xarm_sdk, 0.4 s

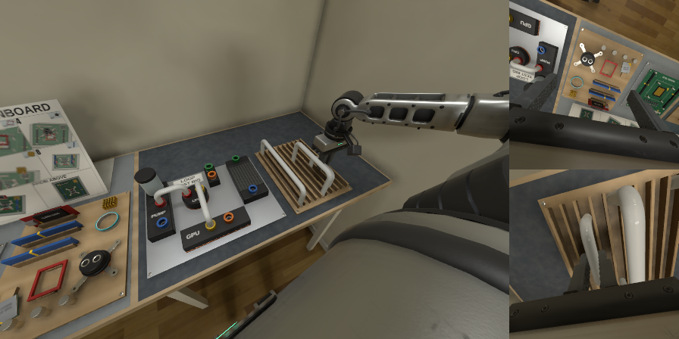R 321 -460 60, 0 0 -100, 14 99 0, 15. L 389 238 294, 0 0 -100, 0 100 0, 110. Base. Head -33 47. Camera 107 -43 471, 57 -37 -73, -54 -84 0
right.set_servo_cartesian([321.2, -460.2, 60.2, 179.9, 0.0, 172.1])
right.set_gripper_position(113)
left.set_servo_cartesian([389.2, 238.0, 294.3, -180.0, 0.0, -179.9])
left.set_gripper_position(850)
base.move(0.0, 0.0, 0.0)
head.move(-33.0, 46.9)

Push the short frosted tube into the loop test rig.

right.set_servo_cartesian([321.1, -460.3, 74.5, 179.9, 0.0, 172.1])
right.set_gripper_position(0)
left.set_servo_cartesian([389.3, 238.0, 294.2, -180.0, 0.0, -179.9])
